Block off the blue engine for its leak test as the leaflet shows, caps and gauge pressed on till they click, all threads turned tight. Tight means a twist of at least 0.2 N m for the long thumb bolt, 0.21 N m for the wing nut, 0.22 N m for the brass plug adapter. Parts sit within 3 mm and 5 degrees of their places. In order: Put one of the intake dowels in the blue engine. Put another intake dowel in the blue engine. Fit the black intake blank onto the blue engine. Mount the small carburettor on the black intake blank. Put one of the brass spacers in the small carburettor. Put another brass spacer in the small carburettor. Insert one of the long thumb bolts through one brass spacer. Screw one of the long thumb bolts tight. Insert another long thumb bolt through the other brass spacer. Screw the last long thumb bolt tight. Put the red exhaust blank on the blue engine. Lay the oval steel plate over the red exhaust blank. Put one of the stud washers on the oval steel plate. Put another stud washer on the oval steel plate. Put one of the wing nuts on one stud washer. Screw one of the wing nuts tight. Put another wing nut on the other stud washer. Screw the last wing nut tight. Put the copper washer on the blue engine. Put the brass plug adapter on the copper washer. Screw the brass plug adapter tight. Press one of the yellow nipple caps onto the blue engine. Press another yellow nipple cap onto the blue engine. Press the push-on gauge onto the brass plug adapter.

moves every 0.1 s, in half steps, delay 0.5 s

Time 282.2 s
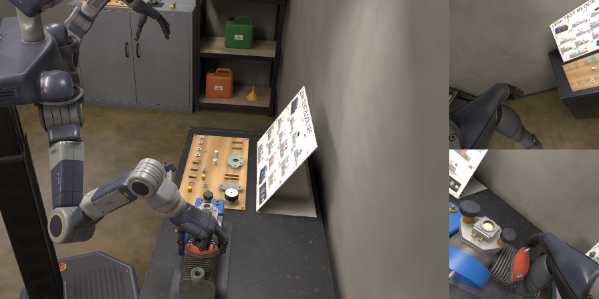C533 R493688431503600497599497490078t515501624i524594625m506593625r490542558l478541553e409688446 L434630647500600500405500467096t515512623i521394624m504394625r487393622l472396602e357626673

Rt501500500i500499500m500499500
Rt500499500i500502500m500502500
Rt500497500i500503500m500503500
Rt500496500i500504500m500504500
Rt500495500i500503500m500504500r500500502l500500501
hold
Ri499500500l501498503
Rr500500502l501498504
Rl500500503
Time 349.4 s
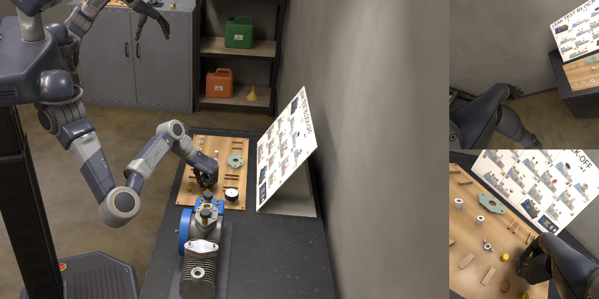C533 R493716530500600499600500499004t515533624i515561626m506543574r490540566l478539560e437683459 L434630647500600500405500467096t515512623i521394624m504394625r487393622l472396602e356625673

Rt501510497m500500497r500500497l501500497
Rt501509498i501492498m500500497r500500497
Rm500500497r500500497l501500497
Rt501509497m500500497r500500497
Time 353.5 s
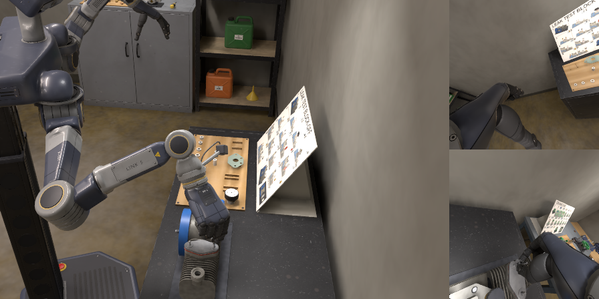C533 R501677430500600500563500423001t515536624i516558626m507545562r490542556l478541551e414657430 L434630647500600500405500467096t515512623i521394624m504394625r487393622l472396602e356626673

R498504500498500498500
Rt503509497r500501500l500501500
hold
hold
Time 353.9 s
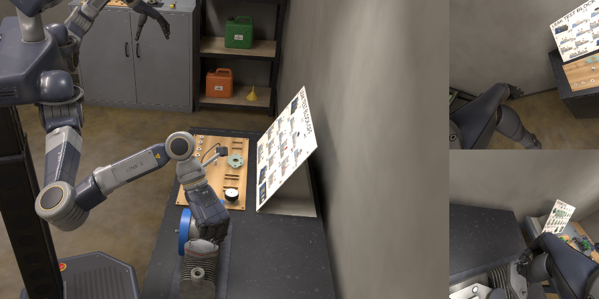C533 R501679430500600500563500423001t515536624i516558626m507545562r490542556l478541551e414658430 L434630647500600500405500467096t515512623i521394624m504394625r487393622l472396602e356626673

Rt501507498i501493497m500500501
R496498501t499504499i500495498m500500502r500500501l501499501
Rm500499503r500499502l501499502
Rt499504499i500495499m500499503r500499503l501499503
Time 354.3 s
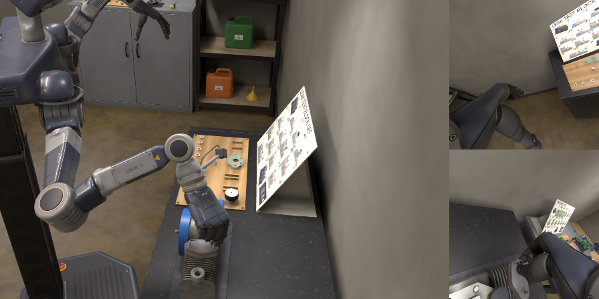C533 R501680430500600499563499423001t516536624i516558626m507545562r490542556l478542551e413659430 L434630647500600500405500467096t515512623i521394624m504394625r487393622l472396602e356626673

Rm500499503
hold
hold
hold
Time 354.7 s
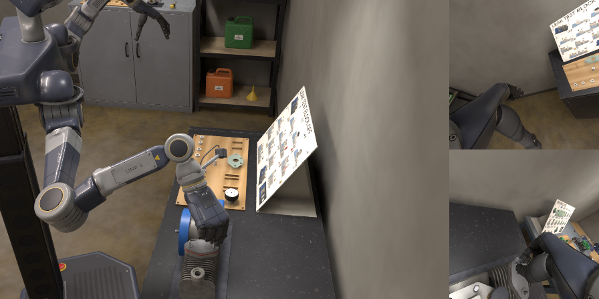C533 R500680430500600499563499423001t517536624i516559625m507545564r490543557l478542552e413659430 L434630647500600500405500467096t515512623i521394624m504394625r487393622l472396602e356626673

R496500501
R496502501500500498500
R498504500
R498504500m500500501r500500501l500499501
hold
R498502500
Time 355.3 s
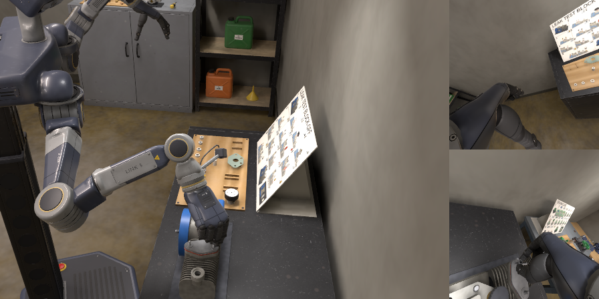C533 R500680430500600499563499423001t516535624i516559626m507543567r490542559l479541554e413659430 L434630647500600500405500467096t515512623i521394624m504394625r487393622l472396602e356626673

R498502500
R496504501
hold
R498502500
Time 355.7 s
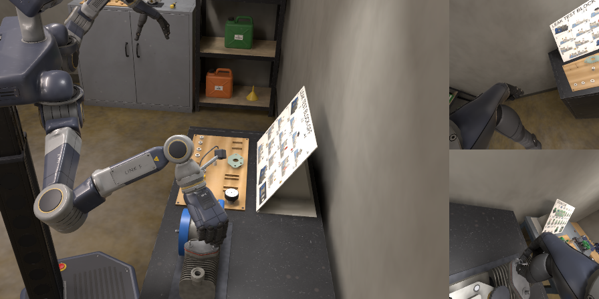C533 R500681430501600499563498423001t516535624i516559626m507543567r490542560l479541554e413660430 L434630647500600500405500467096t515512623i521394624m504394625r487393622l472396602e356626673

R498502500
R498504500
hold
hold
